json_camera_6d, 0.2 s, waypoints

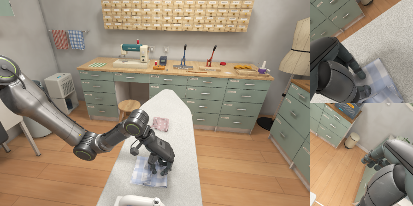R 52 -186 136, -1 88 48, 99 8 -11, 114, tips 18 -13 147, 25 124 148, 5 125 149, -15 125 145, -33 123 122. L 16 284 654, -14 86 49, -99 -16 0, 5, tips 18 -39 148, 19 -73 149, 8 -52 89, -12 -48 79, -26 -47 71. Camera 1469, 1 -88 -48
{"right": {"position": [0.052, -0.186, 0.136], "rotation": [0.136, -0.475, 0.870, 0.991, 0.076, -0.113], "gripper": 0.114, "thumb": [0.018, -0.013, 0.147], "index": [0.025, 0.124, 0.148], "middle": [0.005, 0.125, 0.149], "ring": [-0.015, 0.125, 0.145], "little": [-0.033, 0.123, 0.122]}, "left": {"position": [0.016, 0.284, 0.654], "rotation": [-0.078, 0.479, -0.874, -0.987, -0.160, 0.000], "gripper": 0.005, "thumb": [0.018, -0.039, 0.148], "index": [0.019, -0.073, 0.149], "middle": [0.008, -0.052, 0.089], "ring": [-0.012, -0.048, 0.079], "little": [-0.026, -0.047, 0.071]}}

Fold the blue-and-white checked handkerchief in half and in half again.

{"right": {"position": [0.052, -0.186, 0.135], "rotation": [0.136, -0.474, 0.870, 0.991, 0.077, -0.113], "gripper": 0.114, "thumb": [0.018, -0.013, 0.147], "index": [0.025, 0.124, 0.148], "middle": [0.005, 0.125, 0.149], "ring": [-0.015, 0.125, 0.145], "little": [-0.033, 0.123, 0.122]}, "left": {"position": [0.016, 0.292, 0.657], "rotation": [-0.078, 0.478, -0.875, -0.982, -0.187, -0.014], "gripper": 0.005, "thumb": [0.018, -0.039, 0.148], "index": [0.019, -0.073, 0.149], "middle": [0.008, -0.052, 0.089], "ring": [-0.012, -0.048, 0.079], "little": [-0.025, -0.047, 0.071]}}
